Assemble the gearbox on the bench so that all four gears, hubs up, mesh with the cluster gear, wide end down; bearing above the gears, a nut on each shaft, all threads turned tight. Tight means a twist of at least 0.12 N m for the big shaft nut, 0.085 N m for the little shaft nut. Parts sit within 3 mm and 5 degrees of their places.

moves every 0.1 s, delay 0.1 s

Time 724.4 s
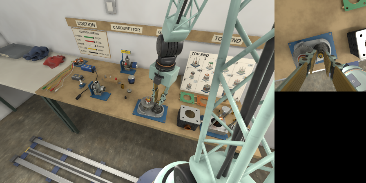C546 R536635366500600500581500441027e543447310

R500500500500457500500
R500500500500457500500
R500500500500458500500
R500500500500458500500
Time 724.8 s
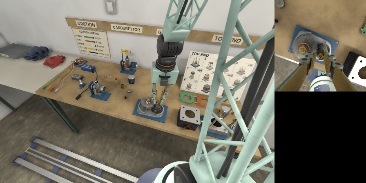C546 R536635366500600500600500499027e543447310

R500500500500457500500
R500500500500457500500
R500500500500457500500
R500500499500458500500
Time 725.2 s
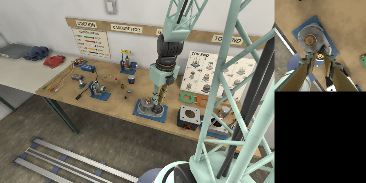C546 R536635366499600500582500558027e544447310

R501500500500458500500
R500500500500457500500
R500500500500457500500
R500500500501457500500
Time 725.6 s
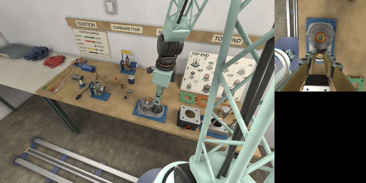C546 R536635366499600500533501594027e544447310

R500500500501458500500
R500500500500458500500
R500500500500457500500
R500500500500457500500
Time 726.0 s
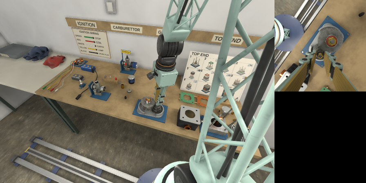C546 R536635366500600500473500596027e544447310

R500500499500458500500
R500500501500468500500
R500500500500485500500
R500500500
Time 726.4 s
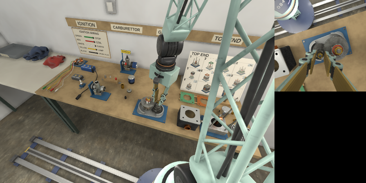C546 R536635366500600500425500566027e543447310

R500500500500500500473
hold
R500500500
hold
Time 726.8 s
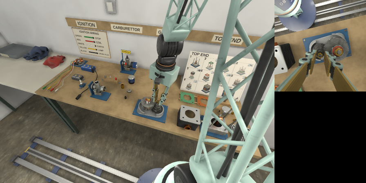C546 R536635366500600500423500563024e544447310

hold
hold
hold
R500500500500511500500
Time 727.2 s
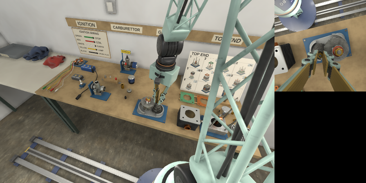C546 R536635366500600500423500564016e543447310

R500501500500528500500
R500501500500539500500
R500501501500542500500
R500501501500543500500
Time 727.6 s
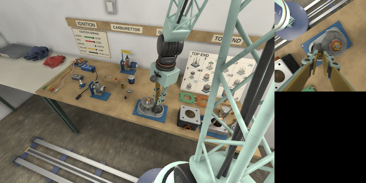C546 R536635366500600500454500589016e544447310

R500501500500543500500
R500501500500543500500
R500501500500543500500
R500501500500543500500
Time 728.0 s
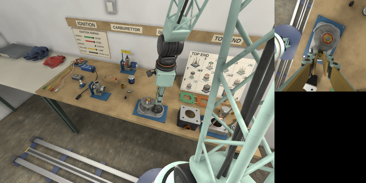C546 R536635366499600500515500599016e544447310

R500501500500543500500
R500501500500542500500
R500501500500543500500
R500501500500543500500
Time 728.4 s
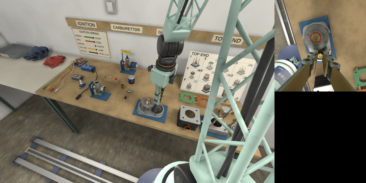C546 R536635366500600501569500572016e544447310

R500501500500543500500
R500501500500542500500
R500501500500542500500
R500501500500543500500
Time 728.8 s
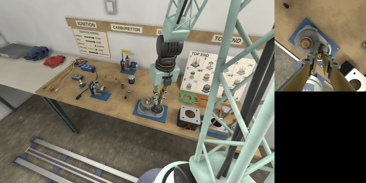C546 R536635366500600501598500519016e543447310

R500501500500543500500
R500501500500543500500
R500501500500543501500
R500501500500543500500
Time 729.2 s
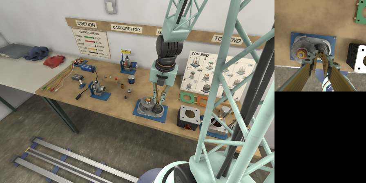C546 R536635366500600500591500458016e543447310

R500501500500542500500
R500501500500542500500
R500501500500543500500
R500501500500543500500
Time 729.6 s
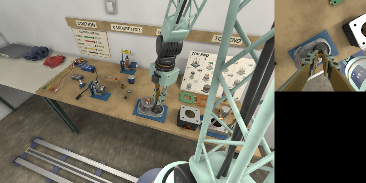C546 R536636366501600500549500413016e543447310

R500501500500543500500
R500501500500543500500
R500501500500542500500
R500501500500542500500
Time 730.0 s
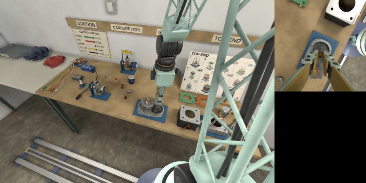C546 R536636366501600500489500401016e543447310

R500501500501543500500
R499501500501543500500
R499501500500543500500
R500500501500542500500
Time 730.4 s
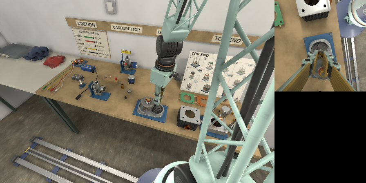C546 R536636366501600500434500425016e543447310

R500500501500541500500
R500500500500529500500
R500500500500513500500
hold
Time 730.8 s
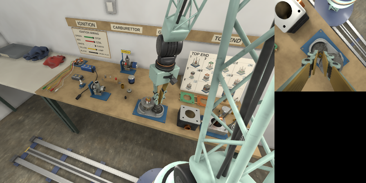C546 R536636366500600499406500465016e543447311

hold
R500500501500500500511
hold
hold
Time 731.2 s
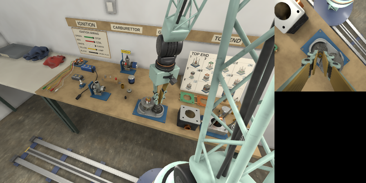C546 R536636366500600500406500466021e543447311

hold
R500500499500498500500
R500500499500486500500
R499500500500470500500
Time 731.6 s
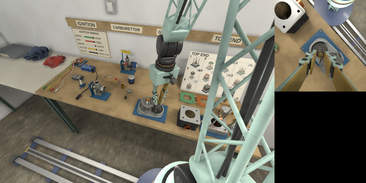C546 R536636366500600500407500463027e543447311

R499500500500459500500
R500500500500457500500
R501500500500457500500
R500500500500457500500
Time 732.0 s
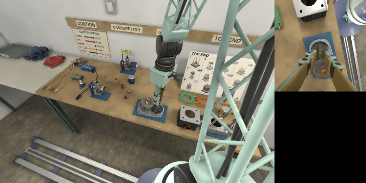C546 R536636366501600500441500419027e543447310

R500500500500457500500
R500500500500458500500
R500501500500458500500
R500501500500457500500
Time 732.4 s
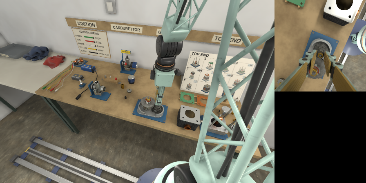C546 R536636366501600500500500400027e543447310

R500500500500457500500
R500499500499457500500
R500500500499458500500
R500500501500458500500
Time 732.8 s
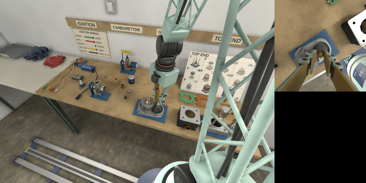C546 R536636366500600500558500419027e543447310

R500500500500457500500
R500500500500457500500
R500500500500457500500
R500500500500457500500
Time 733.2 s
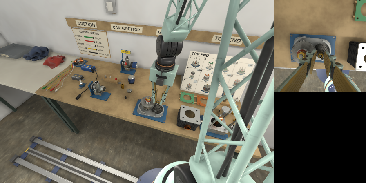C546 R536636366500600500594500467027e543447310

R500500500500458500500
R500501500500458500500
R500500500500457500500
R500500500500457500500
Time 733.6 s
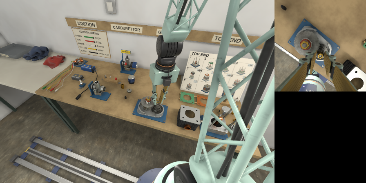C546 R536636366500600500596500528027e543447310

R500500500500457500500
R500500500500458500500
R500500500500458500500
R500500500500457500500
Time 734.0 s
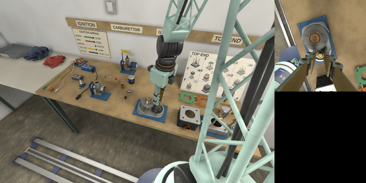C546 R536636366500600500562500578027e543447310

R500500500500457500500
R500500500500457500500
R500500500500457500500
R500500500500458500500
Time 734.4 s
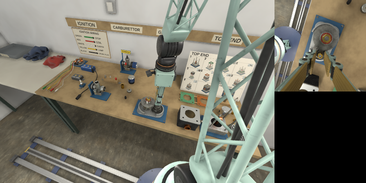C546 R536636366500600500504500600027e543447310

R500500500500458500500
R500500500500457500500
R500500500500457500500
R500500500500460500500
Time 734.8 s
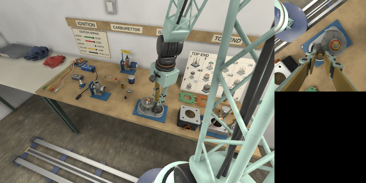C546 R536636366500600500445500584027e543447311

R500500500500475500500
R500500500500490500500
hold
R500500500500501500473
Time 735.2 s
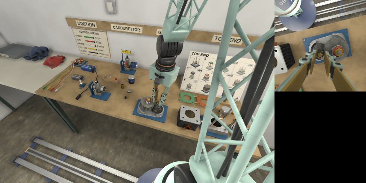C546 R536636366500600500422500563027e543447311

hold
hold
hold
hold
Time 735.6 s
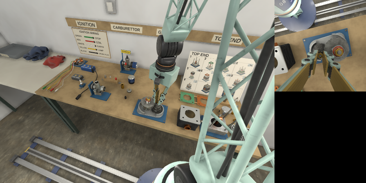C546 R536636366500600500423500564016e543447311

hold
R500500501500503500500
R500500501500517500500
R500500501500533500500
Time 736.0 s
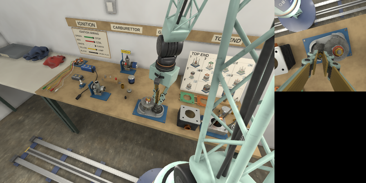C546 R536636366500600500425500567016e543447311

R500500501500542500500
R500500501500543500500
R500500500500543500500
R500500500500543500500
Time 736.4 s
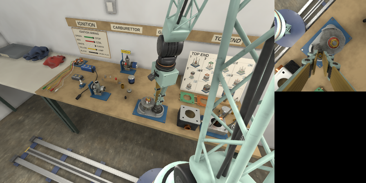C546 R536636366500600500474500597016e544447311

R500500500500543500500
R500500500500543500500
R500500500500543500500
R500500500500543500500
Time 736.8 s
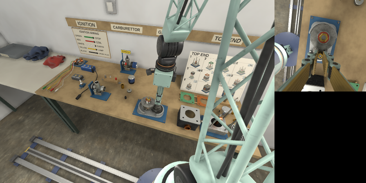C546 R536636366500600500536500593016e543447310

R500500500500543500500
R500500500500542500500
R500500500500543500500
R500500500500543500500
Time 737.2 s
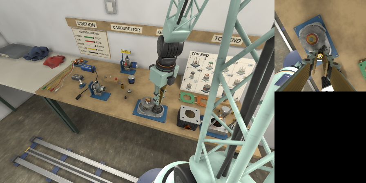C546 R536636366500600500583500555016e543447310

R500500500500543500500
R500500500500543501500
R500500500500543500500
R500500500500542500500
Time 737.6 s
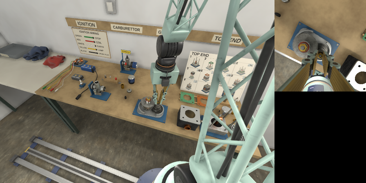C546 R536636366500600501600500496016e543447310

R500500500500542500500
R500500500500543500500
R500500500500543500500
R500500500500543500500
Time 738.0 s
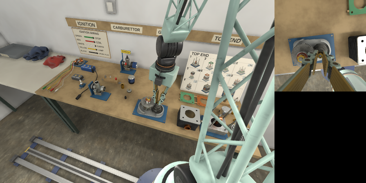C546 R536636366500600500579500439016e543447310

R500500500500542500500
R500500500500543501500
R499500500500543501500
R499500500501543499500
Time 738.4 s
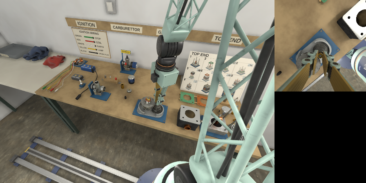C546 R536636366500600500529500404016e543447311

R499500500500542499500
R500500500500542501500
R500500501500543502500
R500500500501543500500
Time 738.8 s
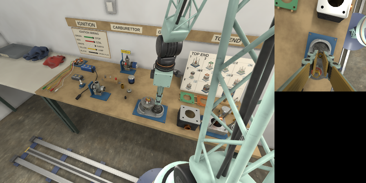C546 R536636366500600500469500405016e543447311

R499500500500542499500
R499500500500542500500
R499500501500543501500
R500500501500538500500
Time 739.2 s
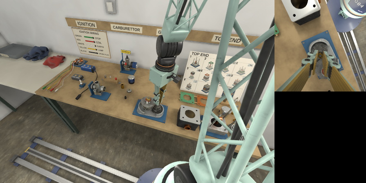C546 R536636366500600499419500441016e543447311

R500500501500522500500
hold
hold
R499500500500499500511
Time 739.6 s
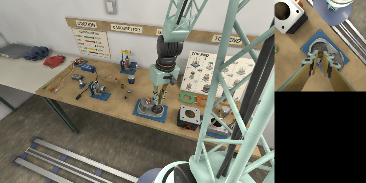C546 R536636366500600499406500466016e544448311

hold
hold
R500500500
hold
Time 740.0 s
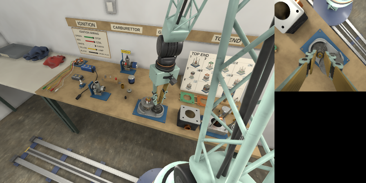C546 R536636366500600499406499466027e543448311

R500500500500487500500
R500500500501470500500
R500500500501460500500
R500500500500458500500
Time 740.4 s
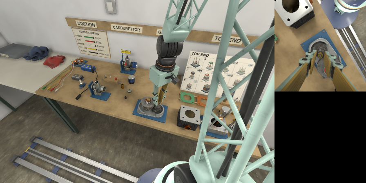C546 R536636366500600500419500442027e543447311

R500500501500457500500
R500500500500457500500
R500499500500457500500
R500500500500457500500
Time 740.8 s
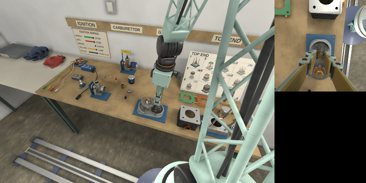C546 R536636366500600500468500405027e543447311

R500500500500457500500
R500500500500457500500
R500500500500458500500
R500500500500458500500
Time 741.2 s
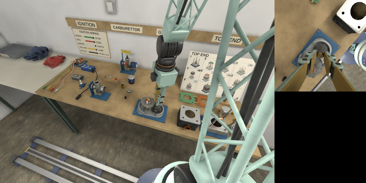C546 R536636366500600500529500404027e543447311

R500500500500457500500
R500500500500457500500
R500500500500457500500
R500500500500457500500
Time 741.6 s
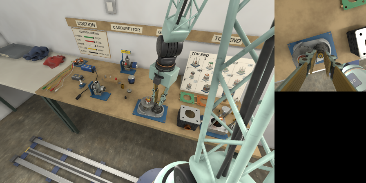C546 R536636366500600500579500439027e543447311

R500500500500457500500
R500500500500458500500
R500500500500458500500
R500500500500458500500
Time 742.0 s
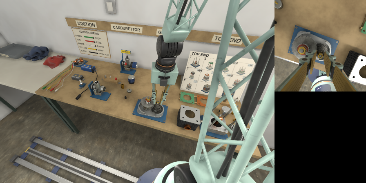C546 R536636366500600500600500496027e543447311

R500500500500457500500
R500500500500457500500
R500500500500457500500
R500500500500458500500
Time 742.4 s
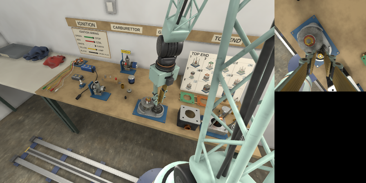C546 R536636366500600500584500555027e543447311

R500500500500458500500
R500500500500457500500
R500500500500457500500
R500500500500457500500
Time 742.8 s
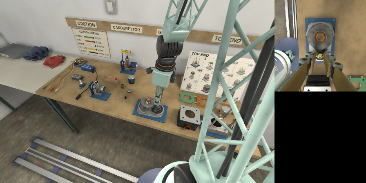C546 R536636366500600500536500593027e543447311

R500500500500458500500
R500500500500458500500
R500500500500457500500
R500500500500457500500
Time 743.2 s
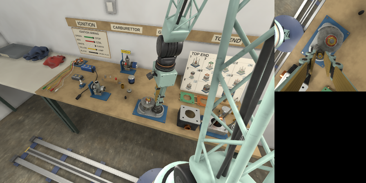C546 R536636366500600500476500597027e543447311

R500500500500457500500
R500500500500460500500
R500500500500473500500
hold
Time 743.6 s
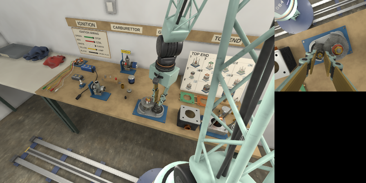C546 R536636366500600500426500567027e543447311

hold
R500500500500500500473
hold
hold
hold
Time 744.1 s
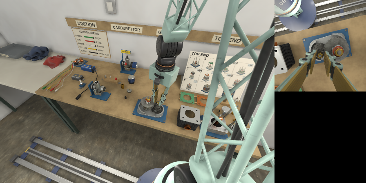C546 R536636366500600500423500563026e543447311

hold
hold
R500500500500502501500
R500500500500516501500
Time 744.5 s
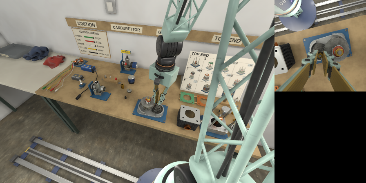C546 R536636366500600500423500564016e543447311

R500500500500532500500
R500500500500541499500
R500500500500542500500
R500500500500543501500
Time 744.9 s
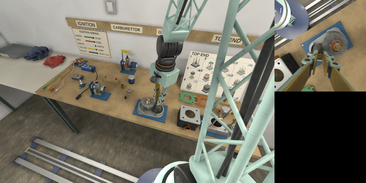C546 R536636366500600500452500588016e543447311

R500500500500543500500
R500500500500543499500
R500500500500542500500
R500500500500543501500
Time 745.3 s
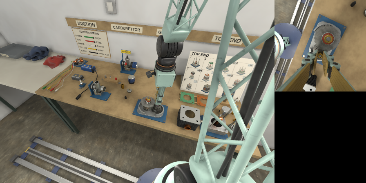C546 R536636366500600500512500599016e543447311

R500500500500543500500
R500500500500543499500
R500500500500542500500
R500500500500543501500
